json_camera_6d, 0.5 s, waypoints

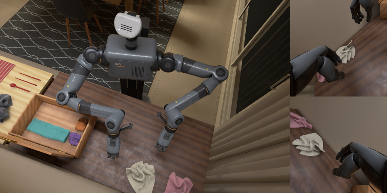R -165 310 1047, -8 45 89, -6 89 -46, 30, tips 17 24 124, 26 70 125, 6 70 124, -15 70 121. L 90 276 1082, -8 45 89, 40 -80 44, 30, tips 17 -24 124, 26 -70 125, 6 -70 124, -15 -71 121. Base. Camera 2074, 8 -45 -89
{"right": {"position": [-0.165, 0.310, 1.047], "rotation": [0.995, 0.086, 0.046, -0.056, 0.888, -0.456], "gripper": 0.030, "thumb": [0.017, 0.024, 0.124], "index": [0.026, 0.070, 0.125], "middle": [0.006, 0.070, 0.124], "ring": [-0.015, 0.070, 0.121]}, "left": {"position": [0.090, 0.276, 1.082], "rotation": [-0.914, -0.388, 0.120, 0.399, -0.803, 0.443], "gripper": 0.030, "thumb": [0.017, -0.024, 0.124], "index": [0.026, -0.070, 0.125], "middle": [0.006, -0.070, 0.124], "ring": [-0.015, -0.071, 0.121]}, "base": [0.000, 0.000, 0.000]}

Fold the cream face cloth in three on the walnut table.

{"right": {"position": [-0.101, 0.424, 1.082], "rotation": [0.986, 0.167, 0.004, -0.129, 0.776, -0.617], "gripper": 0.030, "thumb": [0.017, 0.023, 0.124], "index": [0.026, 0.070, 0.124], "middle": [0.006, 0.070, 0.124], "ring": [-0.014, 0.070, 0.121]}, "left": {"position": [0.090, 0.276, 1.082], "rotation": [-0.913, -0.389, 0.120, 0.400, -0.802, 0.443], "gripper": 0.030, "thumb": [0.017, -0.024, 0.124], "index": [0.026, -0.070, 0.125], "middle": [0.006, -0.071, 0.124], "ring": [-0.014, -0.071, 0.121]}, "base": [0.000, 0.000, -0.001]}
